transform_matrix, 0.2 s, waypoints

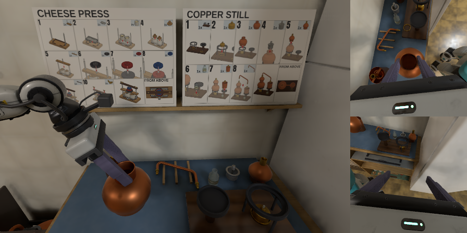R 316 -322 1131, 51 46 -73, 67 -74 0, 128. L 316 356 1065, 36 -24 -90, -57 -82 0, 58. Base. Head 37 26. Camera 143 56 1389, 71 54 -44, 60 -80 0
right matrix: 0.539 0.670 0.510 0.316 0.490 -0.742 0.457 -0.322 0.685 0.004 -0.729 1.131; gripper: 0.128
left matrix: 0.741 -0.566 0.361 0.316 -0.511 -0.824 -0.244 0.356 0.436 -0.004 -0.900 1.065; gripper: 0.058
base: 0.000 0.000 0.000
head: 0.649 0.460

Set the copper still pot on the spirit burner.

right matrix: 0.539 0.671 0.509 0.316 0.490 -0.742 0.458 -0.322 0.685 0.003 -0.729 1.131
left matrix: 0.726 -0.579 0.372 0.347 -0.520 -0.816 -0.255 0.317 0.451 -0.009 -0.892 1.082; gripper: 0.048
